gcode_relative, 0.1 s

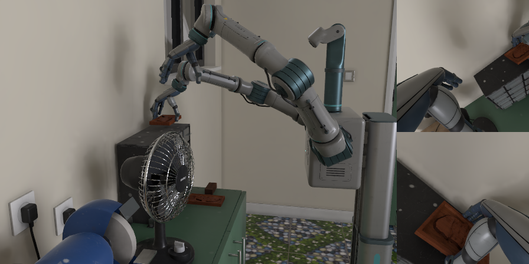R 698 -109 344, -1 0 -100, 100 -5 -1, 80, tips 15 -2 122, 22 93 122, 4 94 123, -12 94 119, -28 87 105. L 553 177 528, 0 0 -100, -100 0 0, 93, tips 15 10 122, 21 -103 119, 4 -105 123, -13 -106 119, -28 -102 98. Camera 237 1438 639, 20 -96 -22, -98 -20 -1

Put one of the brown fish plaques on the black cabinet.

T1 G91 G1 X1.4 Y-0.5 Z-8.0 A0.0 B0.0 C0.4 S65.8
